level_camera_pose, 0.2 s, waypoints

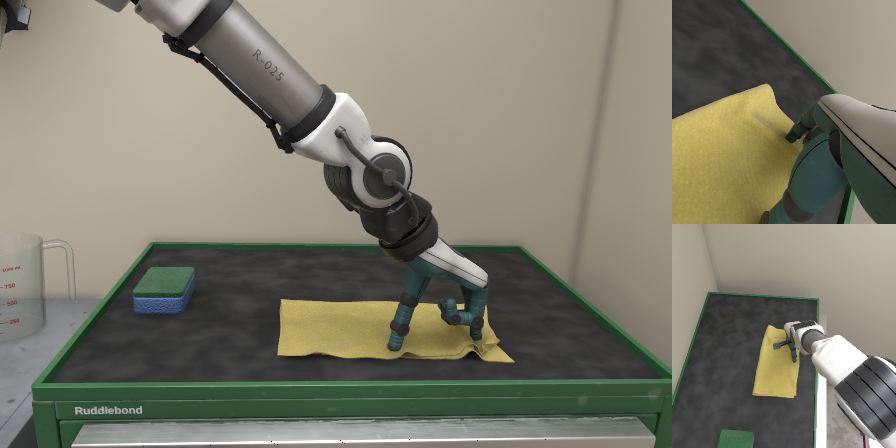R 136 310 599, 0 100 0, 94 0 33, 68, tips 15 -12 123, 15 97 126, 6 43 74, -10 40 66. Camera 324, 1 28 96, 100 -3 0
R534577400500600500594500533068t500500500i500500500m500500500r500500500

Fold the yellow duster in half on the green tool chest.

R534578400498600499594502533065t500500501i502494501m500499499
